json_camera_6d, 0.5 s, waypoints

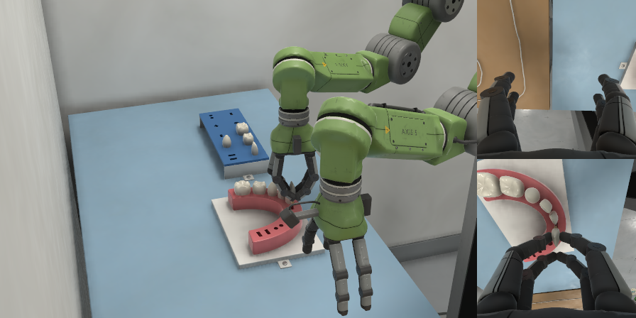R 113 65 1382, 3 92 38, 100 -6 5, 7, tips 18 -11 147, 18 11 147, -18 6 145, -18 -6 145. L 151 177 1054, 2 86 51, -27 -48 84, 126, tips 18 74 147, 18 -74 147, -18 -74 147, -18 74 147. Base. Camera 1677, -2 -86 -51
{"right": {"position": [0.113, 0.065, 1.382], "rotation": [-0.068, -0.381, 0.922, 0.997, -0.056, 0.050], "gripper": 0.007, "thumb": [0.018, -0.011, 0.147], "index": [0.018, 0.011, 0.147], "middle": [-0.018, 0.006, 0.145], "ring": [-0.018, -0.006, 0.145]}, "left": {"position": [0.151, 0.177, 1.054], "rotation": [-0.964, 0.154, -0.217, -0.265, -0.482, 0.835], "gripper": 0.126, "thumb": [0.018, 0.074, 0.147], "index": [0.018, -0.074, 0.147], "middle": [-0.018, -0.074, 0.147], "ring": [-0.018, 0.074, 0.147]}, "base": [0.000, 0.000, 0.000]}

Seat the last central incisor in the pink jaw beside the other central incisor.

{"right": {"position": [0.115, 0.093, 1.397], "rotation": [-0.048, -0.385, 0.922, 0.998, -0.044, 0.033], "gripper": 0.000, "thumb": [0.018, 0.000, 0.142], "index": [0.018, -0.005, 0.140], "middle": [-0.018, -0.006, 0.139], "ring": [-0.018, 0.006, 0.139]}, "left": {"position": [0.150, 0.177, 1.054], "rotation": [-0.964, 0.154, -0.217, -0.265, -0.482, 0.835], "gripper": 0.126, "thumb": [0.018, 0.074, 0.147], "index": [0.018, -0.074, 0.147], "middle": [-0.018, -0.074, 0.147], "ring": [-0.018, 0.074, 0.147]}, "base": [0.000, 0.000, 0.000]}
